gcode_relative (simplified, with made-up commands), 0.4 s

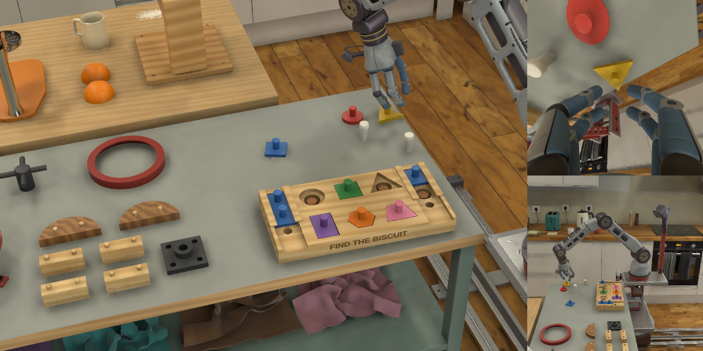R 411 -562 61, -28 19 -94, -55 -83 0, 34, tips 19 -25 147, 18 25 147, -18 24 147, -18 -25 146. Base. Camera 1068 931 1126, -17 -76 -62, -97 26 -5

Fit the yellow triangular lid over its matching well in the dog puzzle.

G91 G1 X0.0 Y0.0 Z-16.1 A0.0 B0.0 C0.0 S25.3
M100 (thumb) 0.0 5.0 0.0
M100 (index) 0.0 -4.2 0.0
M100 (middle) 0.0 -5.3 0.3
M100 (ring) 0.0 4.1 0.1
